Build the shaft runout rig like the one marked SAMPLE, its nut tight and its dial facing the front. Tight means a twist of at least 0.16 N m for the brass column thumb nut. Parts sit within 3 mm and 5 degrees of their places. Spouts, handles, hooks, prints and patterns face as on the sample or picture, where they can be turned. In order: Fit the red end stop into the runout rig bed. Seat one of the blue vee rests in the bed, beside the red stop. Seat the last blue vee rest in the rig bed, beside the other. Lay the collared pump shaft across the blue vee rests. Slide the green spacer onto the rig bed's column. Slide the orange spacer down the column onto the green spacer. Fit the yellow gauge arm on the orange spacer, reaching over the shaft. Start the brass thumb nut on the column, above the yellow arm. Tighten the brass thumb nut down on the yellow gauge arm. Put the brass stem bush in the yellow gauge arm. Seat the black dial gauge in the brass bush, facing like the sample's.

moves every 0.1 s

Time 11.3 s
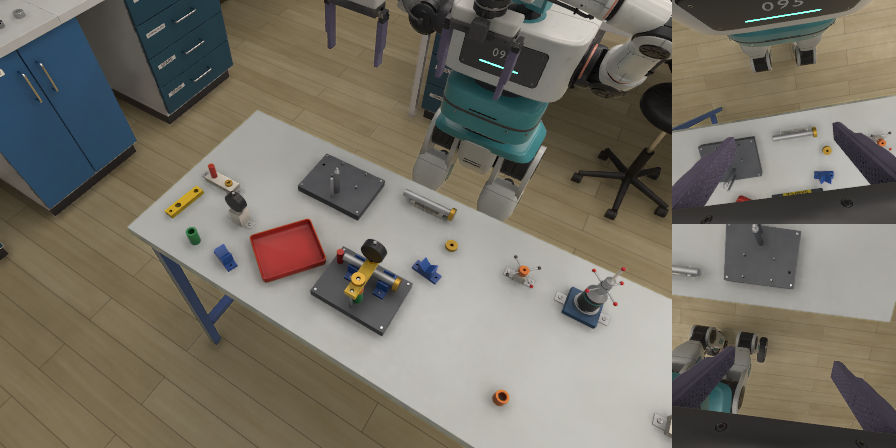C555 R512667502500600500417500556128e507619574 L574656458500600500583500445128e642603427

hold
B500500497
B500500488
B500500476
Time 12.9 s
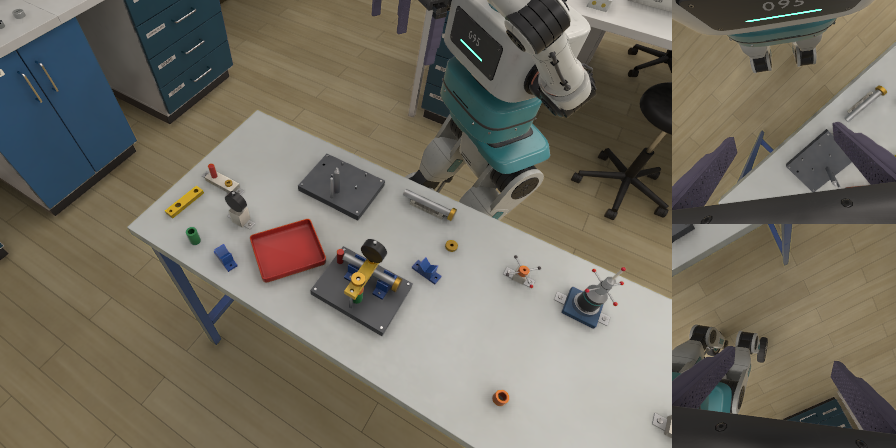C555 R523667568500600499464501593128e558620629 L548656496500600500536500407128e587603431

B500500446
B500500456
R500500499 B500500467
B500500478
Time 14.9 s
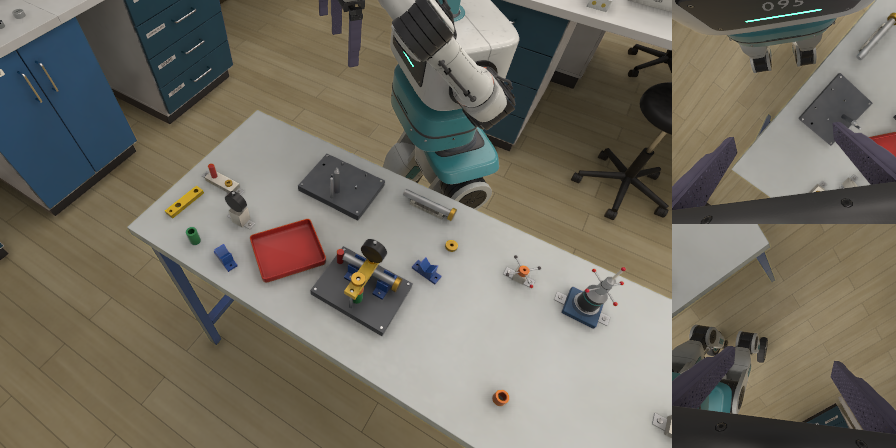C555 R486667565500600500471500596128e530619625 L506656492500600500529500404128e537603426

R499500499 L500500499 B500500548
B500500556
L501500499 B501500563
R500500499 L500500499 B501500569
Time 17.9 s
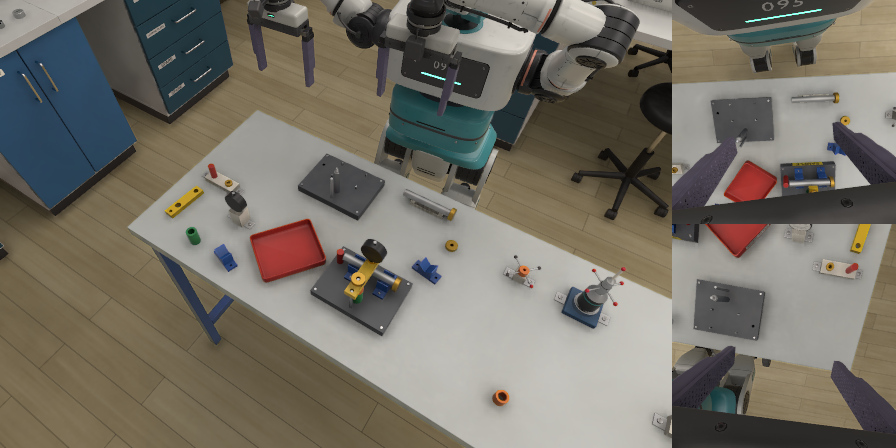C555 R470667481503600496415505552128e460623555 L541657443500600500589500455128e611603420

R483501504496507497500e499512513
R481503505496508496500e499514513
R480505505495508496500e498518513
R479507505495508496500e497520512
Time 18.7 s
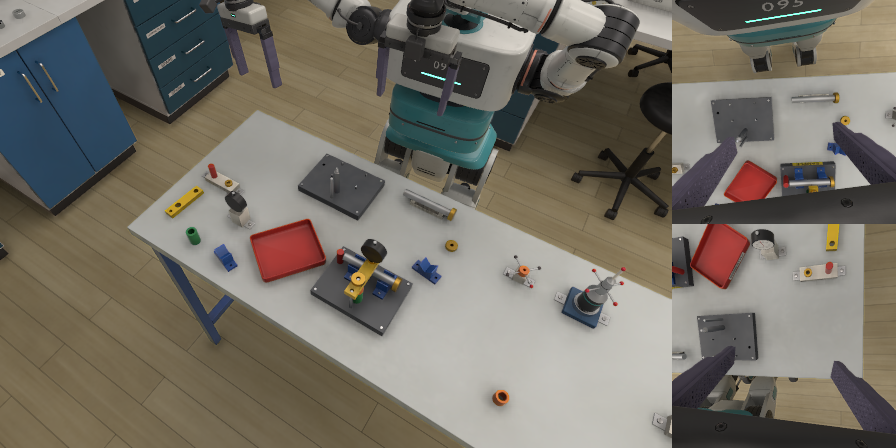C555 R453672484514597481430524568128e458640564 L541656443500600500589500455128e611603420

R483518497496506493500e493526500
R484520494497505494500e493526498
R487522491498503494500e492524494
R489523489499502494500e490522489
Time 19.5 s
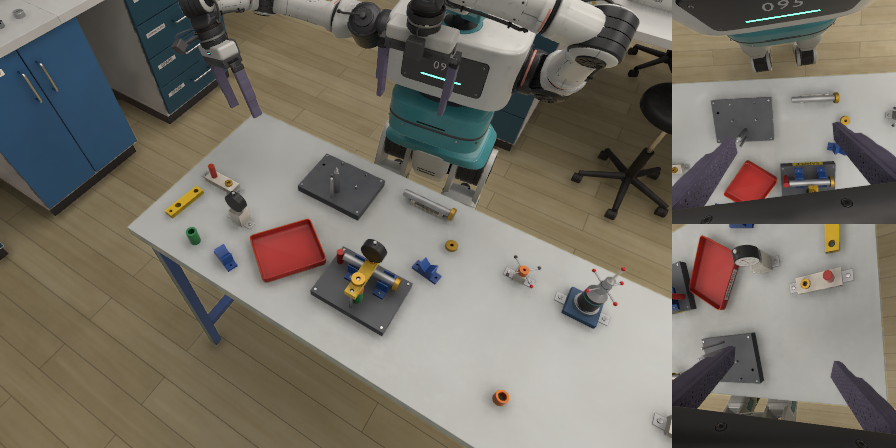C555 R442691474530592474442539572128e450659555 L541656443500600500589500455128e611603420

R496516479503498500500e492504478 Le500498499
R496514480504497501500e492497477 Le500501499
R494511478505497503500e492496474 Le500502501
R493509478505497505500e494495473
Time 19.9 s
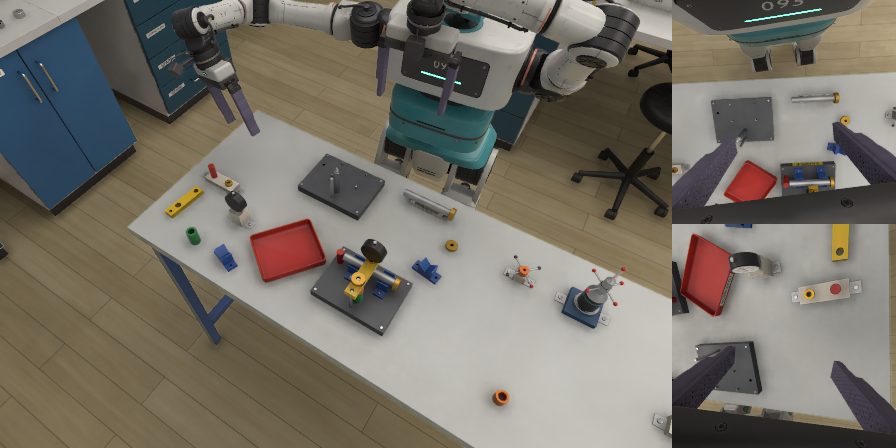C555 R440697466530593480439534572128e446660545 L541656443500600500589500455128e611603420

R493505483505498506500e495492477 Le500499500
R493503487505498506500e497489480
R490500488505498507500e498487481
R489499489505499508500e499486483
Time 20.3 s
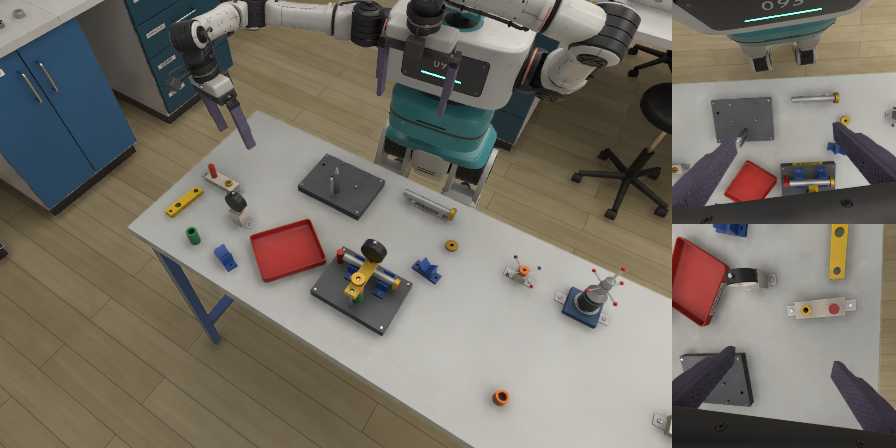C555 R437698459521597489434523572128e444656535 L541656443500600500589500455128e611602420

R489497491504500508500e500486487
R488494494504500508500e501485489
R488493496504500507500e501486489
R489493497503500507500e501487491
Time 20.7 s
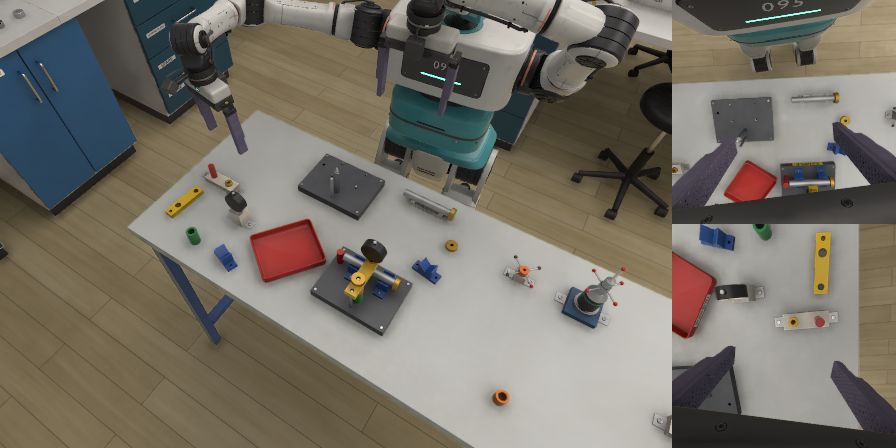C555 R432696456510599495432510573128e444649529 L541656443500600500589500455128e611603420

R490494498503500506500e502487494
R491494499502501505500
R492494499502501504500
R494496499502500504500
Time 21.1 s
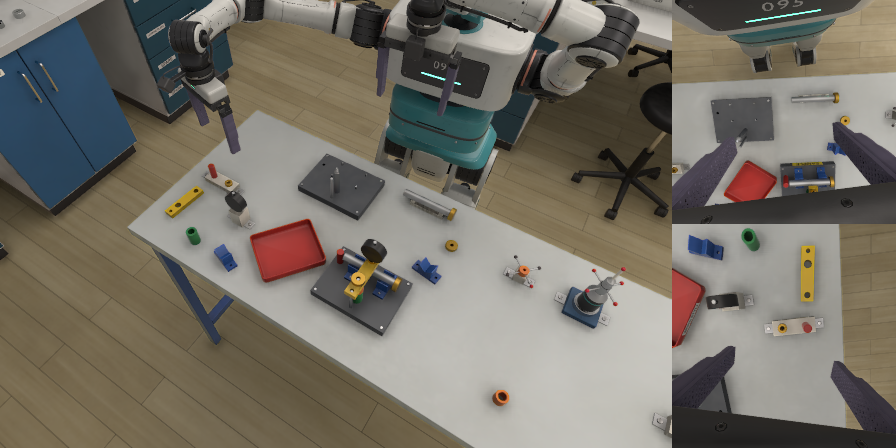C555 R428694455502600499432502574128e445645526 L541656443500600500589500455128e611603420

R497498500e501495499
R499499500
hold
hold
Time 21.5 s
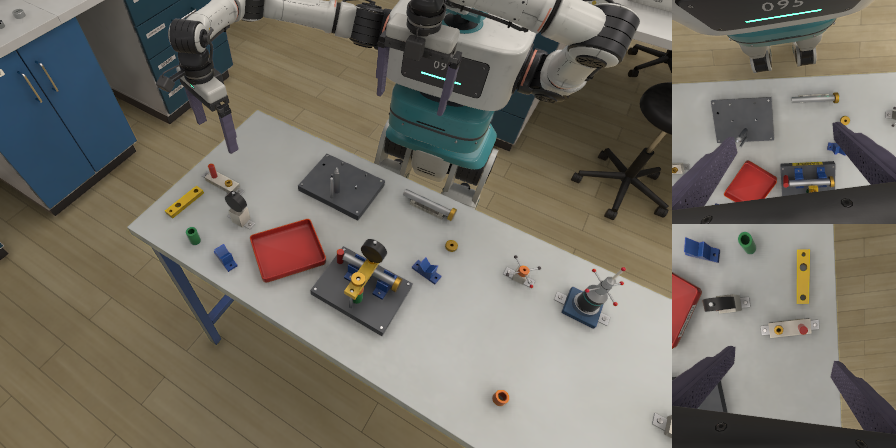C555 R427693455500600500432500573128e445644526 L541656443500600500589500455128e611603420

R497506501 L501505494
R493513502500501500460 L503512487
R487524504500501500460 L506521477502502499500
R482532505500500500460 L508529468503504498460
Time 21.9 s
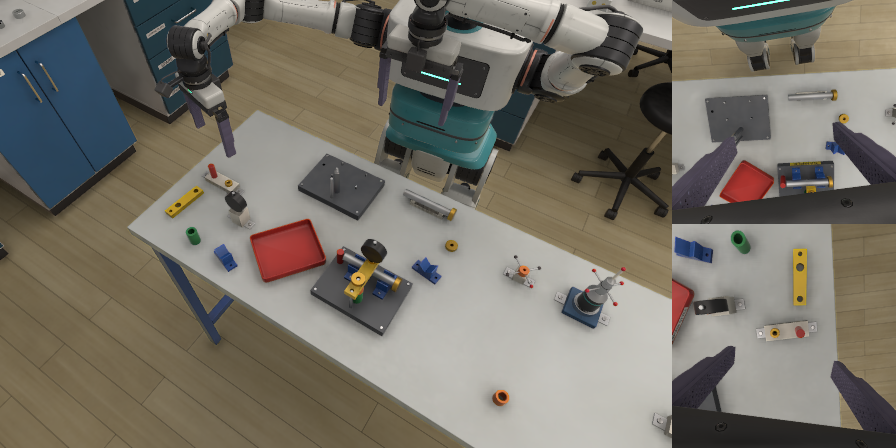C555 R424699456500600500433500574128e445646527 L542661438500600501589500454128e613606416

R481535505 L509534463504504498460
R483533504500500501460 L510536462504504497460e511524478
R489528503499501501460 L511536462504505497460e509524481
R494523502499501500460 L510536462504505497465e508525482
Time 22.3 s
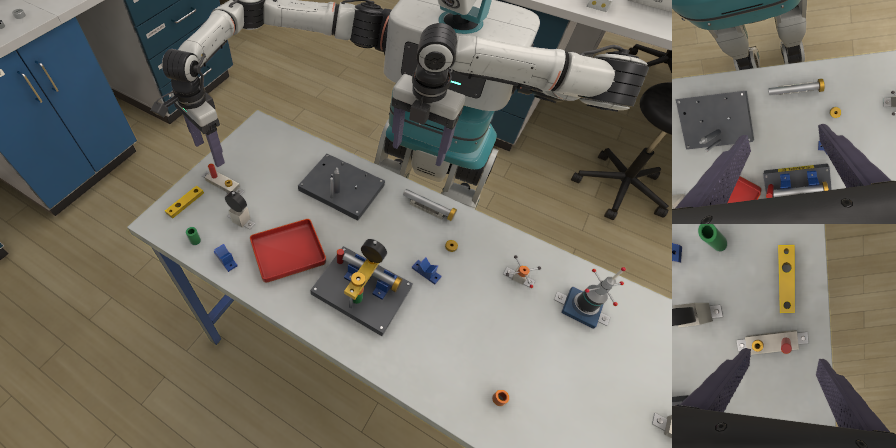C555 R417713458500600500433500574080e444651528 L547677421504600507585500448088e618617406

R498516501500500500500 L510536461504505497500e506525484
R500509500 L510536461504505497500e505525486
R500504499 L511536462504505497500e502525487
R500501500 L510537463504505497500e500524489
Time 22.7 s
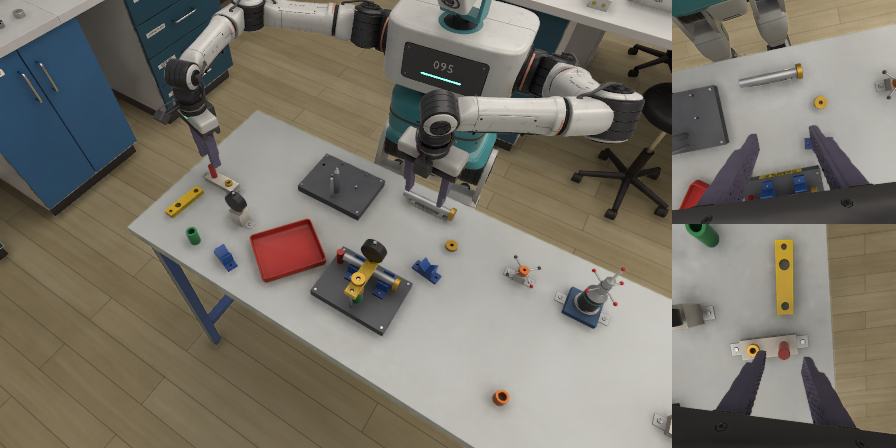C555 R416718458500600500433500574048e444652528 L551693405510599514581501441067e620629400

R500500500 L510538464503505497500
L509539466503505497500
L508537470503504497500
L506535475502503498500
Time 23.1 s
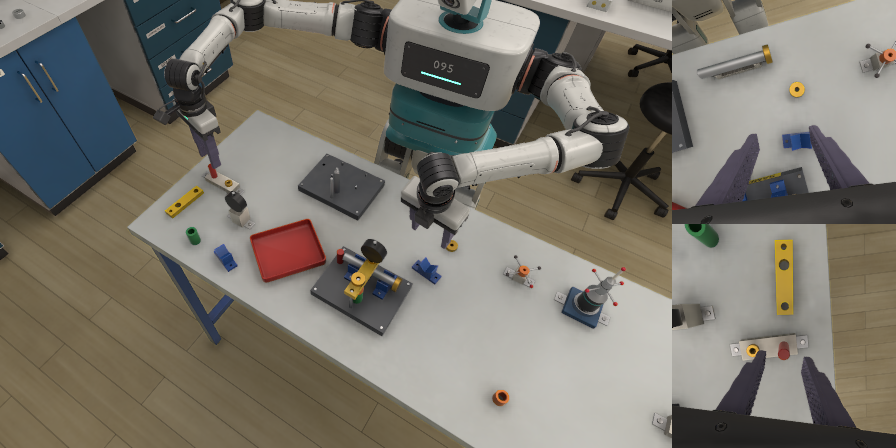C555 R416718458500600500433500574048e444652528 L556710390516597519577501436067e617640396

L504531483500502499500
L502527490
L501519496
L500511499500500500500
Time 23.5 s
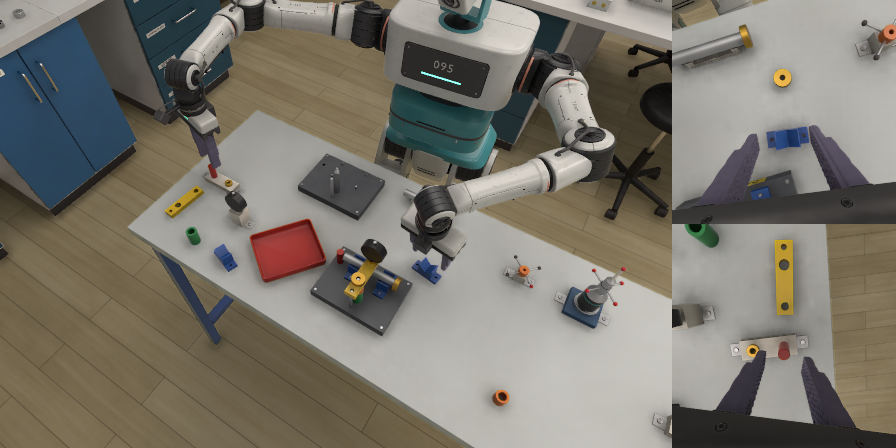C555 R416718458500600500433500574048e444652528 L557721385517597520575500434067e616646395

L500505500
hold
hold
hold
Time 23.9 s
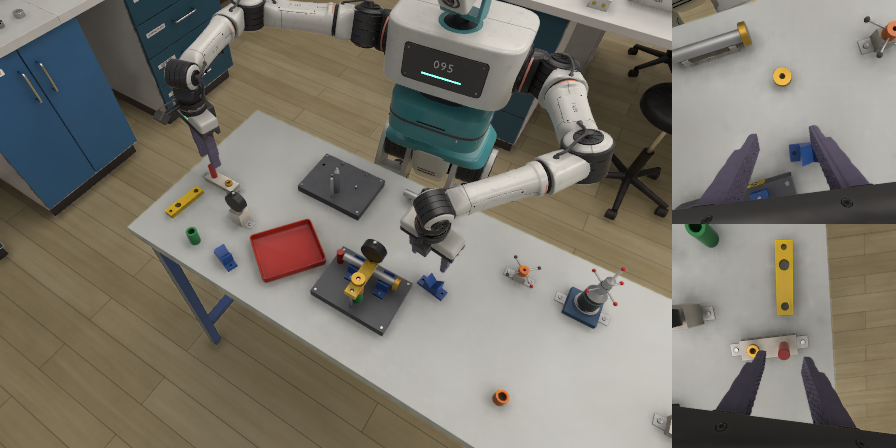C555 R416718458500600500433500574048e444652528 L557723385517597520575500434067e616647394

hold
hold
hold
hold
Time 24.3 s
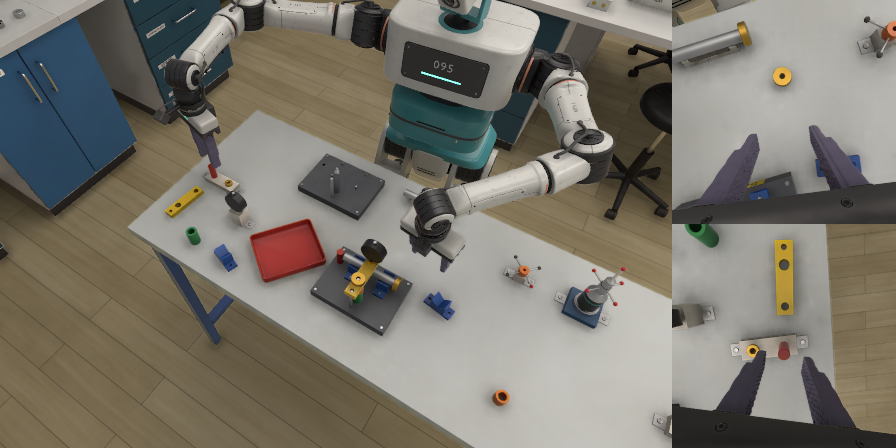C555 R416718458500600500433500574048e444652528 L557723385517597520575500434067e616647394

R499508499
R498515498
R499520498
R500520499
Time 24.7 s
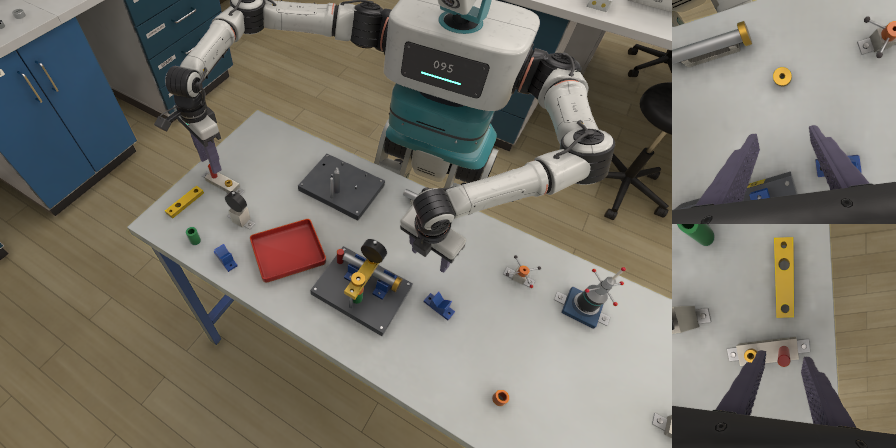C555 R416722458500600500433500574048e444653527 L557723385517597520575500434067e616647394

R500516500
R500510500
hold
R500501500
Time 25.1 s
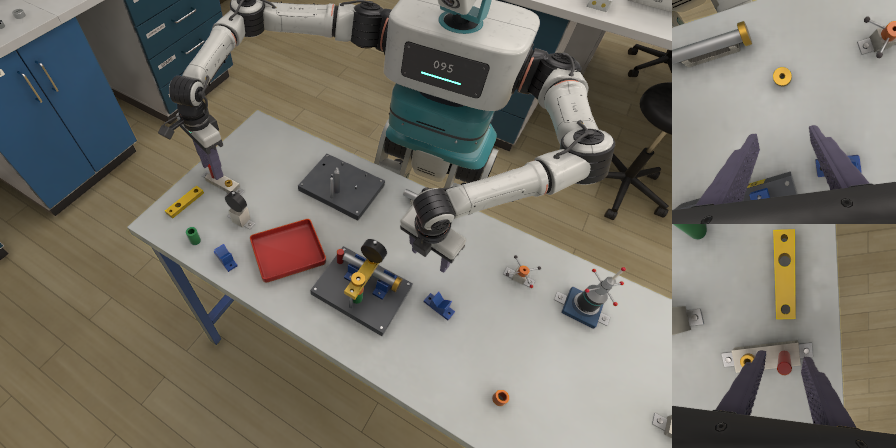C555 R416728458500600500433500574048e444655527 L557723385517597520575500434067e616647394

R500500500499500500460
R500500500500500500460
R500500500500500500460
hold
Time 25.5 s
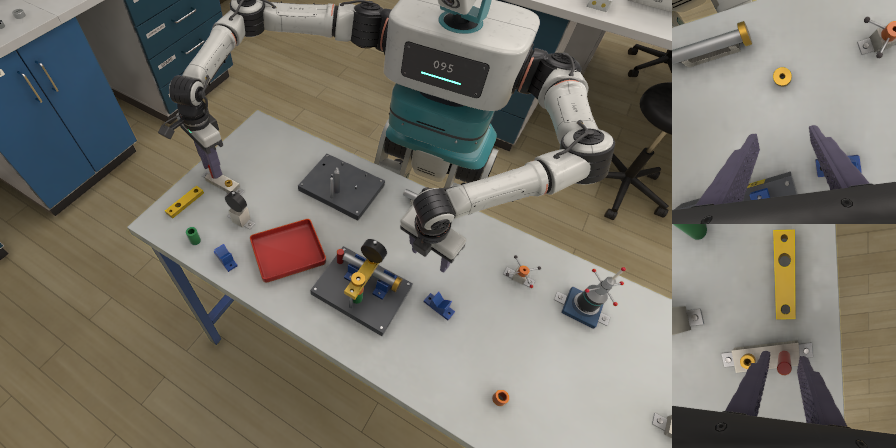C555 R416728458500600500433500574027e444655527 L557723385517597520575500434067e616647394

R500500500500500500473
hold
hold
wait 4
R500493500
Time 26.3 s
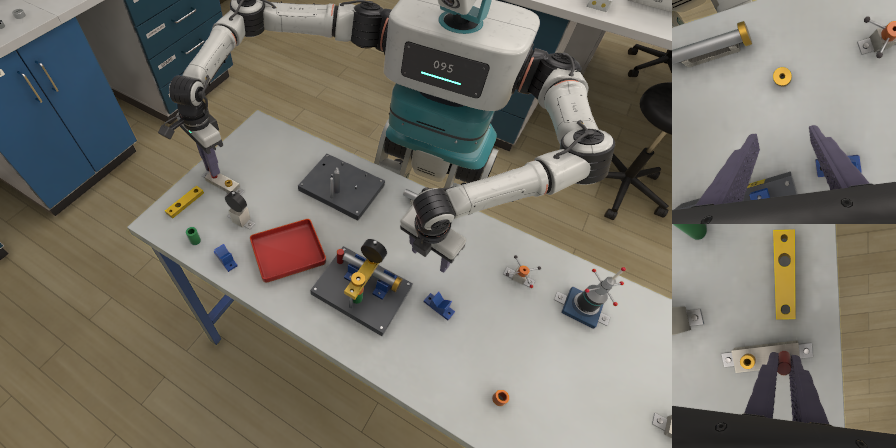C555 R416728458500600500433500574016e444655527 L557723385517597520575500434067e616647394

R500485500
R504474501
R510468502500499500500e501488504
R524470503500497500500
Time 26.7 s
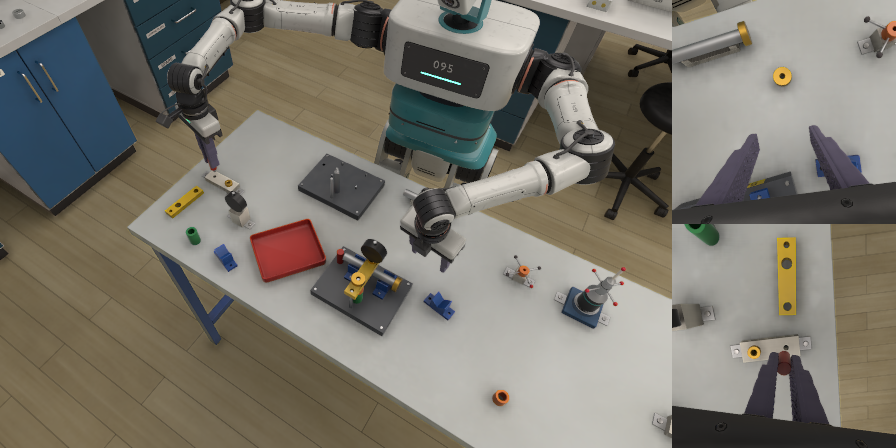C555 R418718458500600500432500574016e444652529 L557723385517597520575500434067e616647394

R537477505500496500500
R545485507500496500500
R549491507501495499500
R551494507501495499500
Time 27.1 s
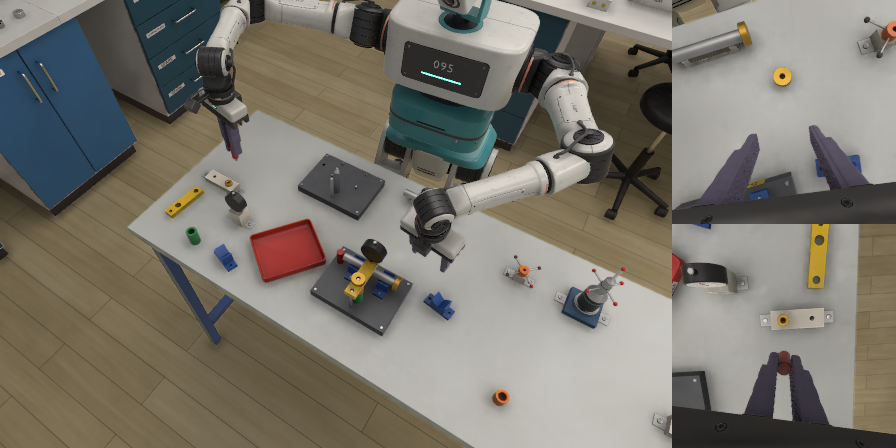C555 R436711460499600499428500569016e445651535 L557723385517597520575500434067e616647394

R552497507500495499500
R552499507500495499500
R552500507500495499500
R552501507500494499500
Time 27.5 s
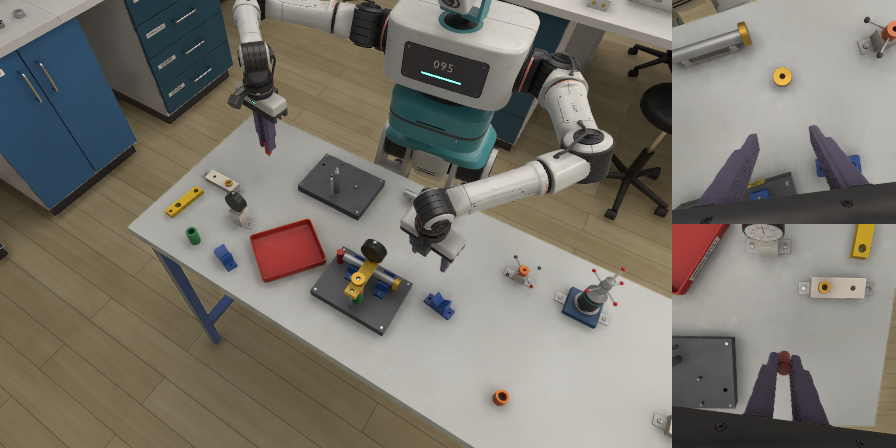C555 R456710463499600500423499564016e445651537 L557723385517597520575500434067e616647394

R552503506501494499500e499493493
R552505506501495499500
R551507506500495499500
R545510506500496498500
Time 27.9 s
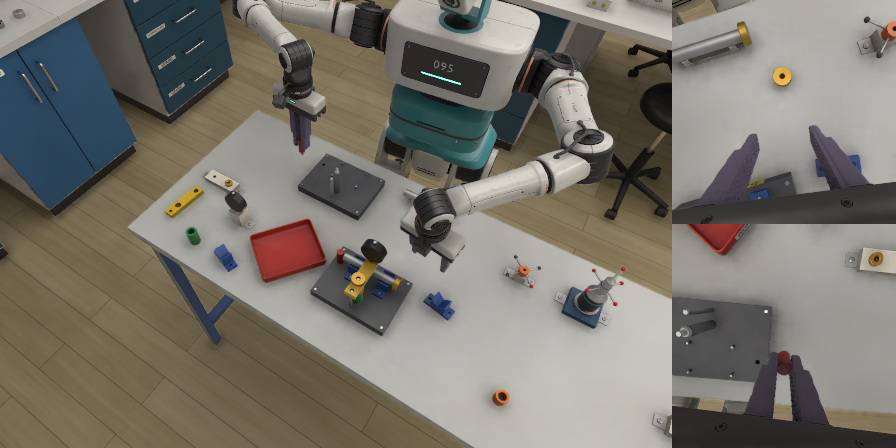C555 R481712467498600500418499557016e445649532 L557723385517597520575500434067e616647394

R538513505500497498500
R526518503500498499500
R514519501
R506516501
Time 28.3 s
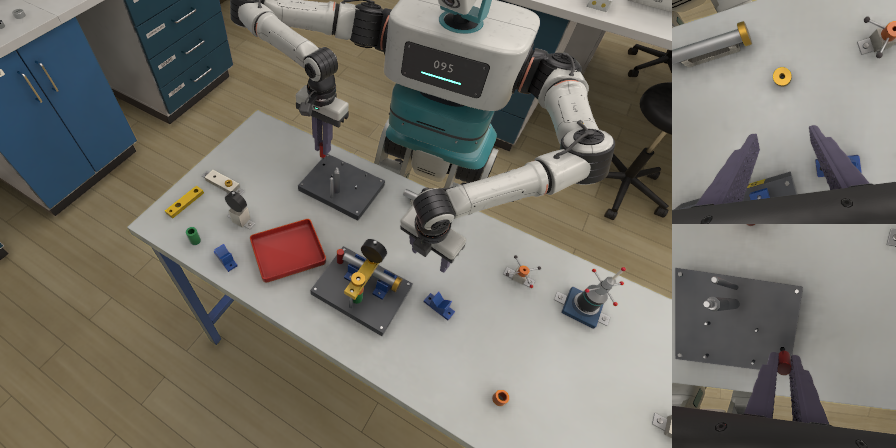C555 R492719468499600500416500554016e444649526 L557723385517597520575500434067e616647394

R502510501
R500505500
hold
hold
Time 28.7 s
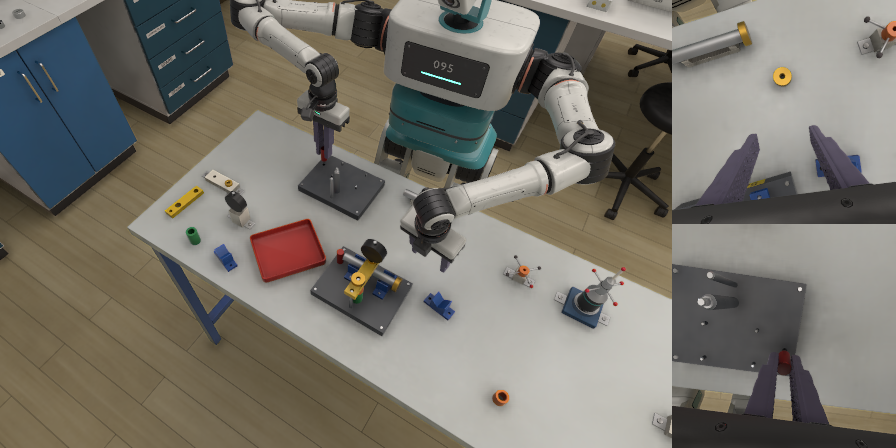C555 R493722468500600500416500554016e444650526 L557723385517597520575500434067e616647394

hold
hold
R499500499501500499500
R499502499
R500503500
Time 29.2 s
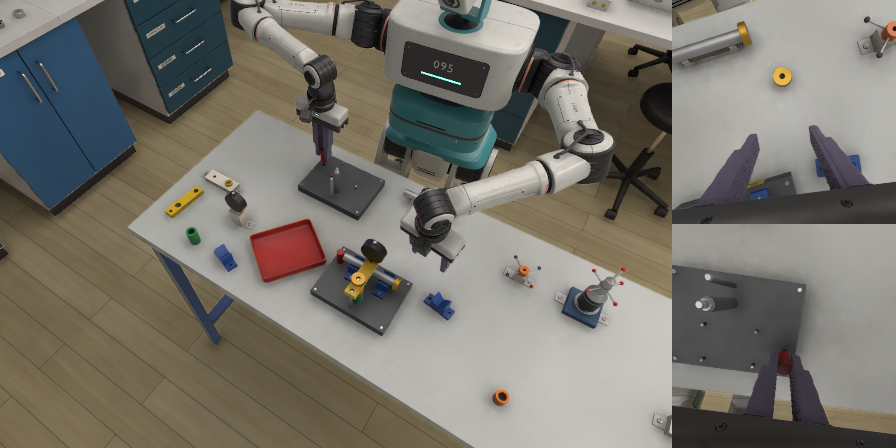C555 R492722468501600501416500554016e444650526 L557723385517597520575500434067e616647394

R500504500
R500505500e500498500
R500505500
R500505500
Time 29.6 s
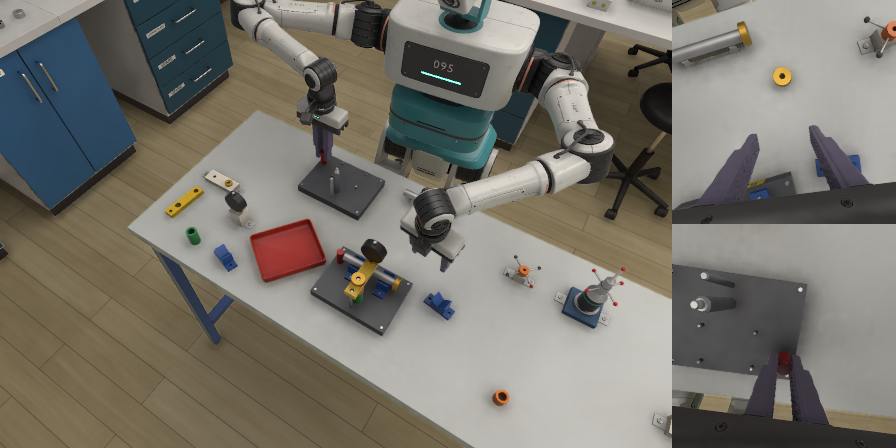C555 R492725468501600500416500554016e444650525 L557723385517597520575500434067e616647394

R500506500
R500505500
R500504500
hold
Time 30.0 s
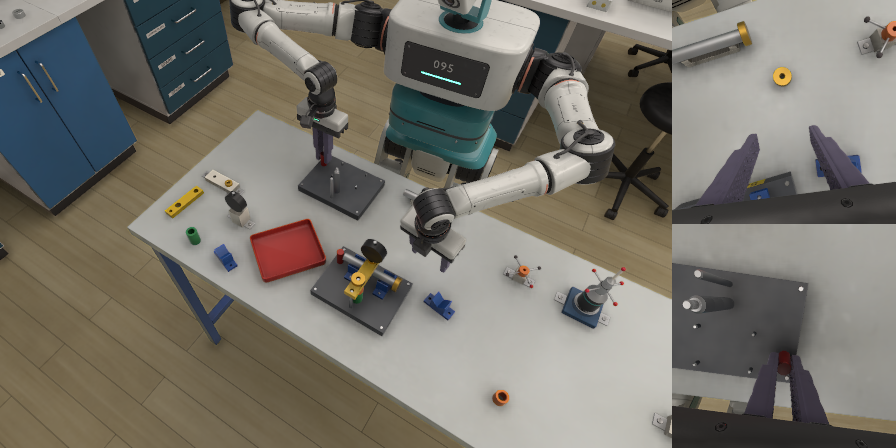C555 R492727468501600501416500554016e444651525 L557723385517597520575500434067e616647394

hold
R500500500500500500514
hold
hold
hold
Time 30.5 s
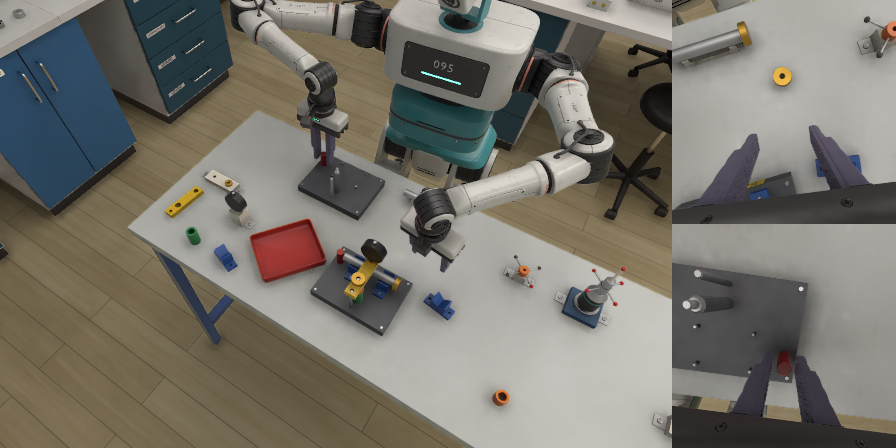C555 R492727468501600501416500554030e444651525 L557723385517597520575500434067e616647394

hold
hold
R500493500 L500493498
R500483500 L501486495499500501500
R499471498 L502480490498501502500
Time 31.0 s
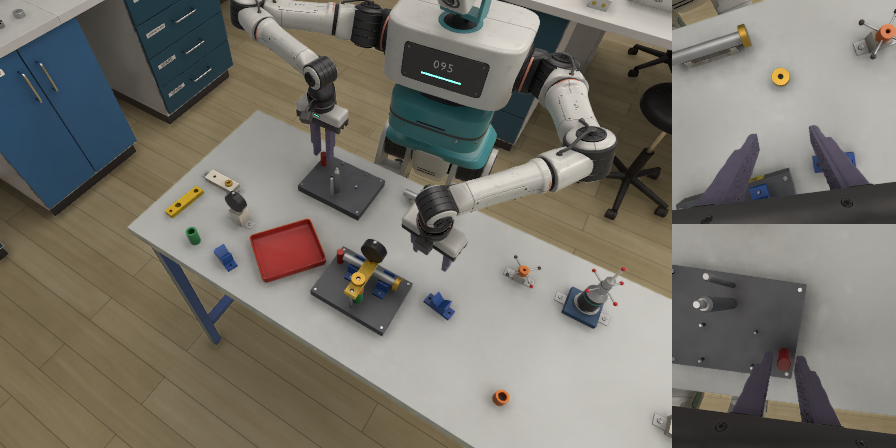C555 R492722468501600500416500554030e444650526 L557719383516597519575500434067e616646395

R496462494499501500500 L503478483497501502500
R488461485499502501500 L505486472497501503500e505491502
R479465475498503502537 L507497464496501503500
R473473466497504502500e503487489 L508507462496501503500
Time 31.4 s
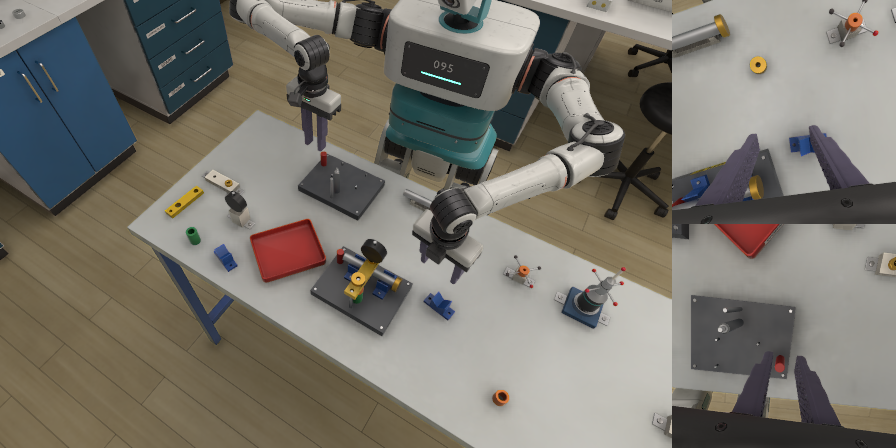C555 R486705460499600497418501557031e445645524 L559714370512598513574500433067e618643395

R469481461497505502500e503488485 L507512467497501503500
R467488459497505503500 L504517478498501502500
R467492458497505504500 L502519488498500501500
R466495458496506503500 L501516495
